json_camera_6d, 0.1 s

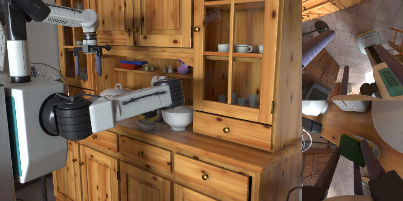R -15 63 1798, -24 57 79, 95 -4 31, 58. L -282 -133 1600, 2 98 21, 68 14 -72, 116. Camera 536, -2 -98 -21
{"right": {"position": [-0.015, 0.063, 1.798], "rotation": [-0.206, -0.821, 0.532, 0.949, -0.035, 0.313], "gripper": 0.058}, "left": {"position": [-0.282, -0.133, 1.600], "rotation": [0.730, -0.154, 0.666, 0.683, 0.141, -0.717], "gripper": 0.116}}

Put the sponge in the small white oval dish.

{"right": {"position": [-0.017, 0.076, 1.806], "rotation": [-0.206, -0.825, 0.526, 0.950, -0.039, 0.310], "gripper": 0.057}, "left": {"position": [-0.282, -0.133, 1.600], "rotation": [0.730, -0.153, 0.666, 0.683, 0.142, -0.716], "gripper": 0.116}}
